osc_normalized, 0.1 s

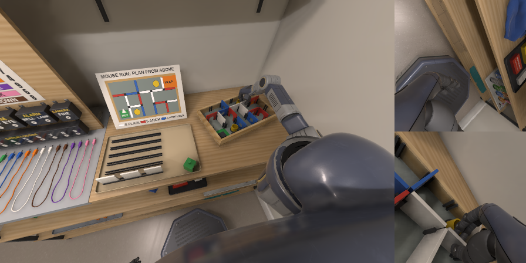R 563 -572 927, 2 -23 -97, 99 10 0, 8, tips 15 35 125, 24 59 125, 6 58 126, -10 40 64, -21 39 58. L 99 250 686, 6 -99 -14, -40 -15 90, 96, tips 15 12 123, 21 -106 124, 4 -106 125, -13 -107 122, -28 -104 102. Base. Head -25 52. Camera 100 -33 1466, 55 -26 -79, -42 -91 0

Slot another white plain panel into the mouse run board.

[0.000, 0.000, 0.000, 0.000, 0.000, 0.000, 0.67, 0.000, 0.000, 0.000, 0.000, -0.010, 0.000, 0.000, 0.000, 0.000, 0.000, 0.000, 0.007, 0.000, 0.000, 0.000, 0.000, 0.000, 0.000, 0.000, 0.000, 0.000, -1.00, 0.000, 0.000, 0.000, 0.000, 0.000, 0.000, 0.000, 0.000, 0.000, 0.000, 0.000, 0.000, 0.000, 0.000, 0.000, 0.000, 0.000, 0.000, 0.000, 0.000]
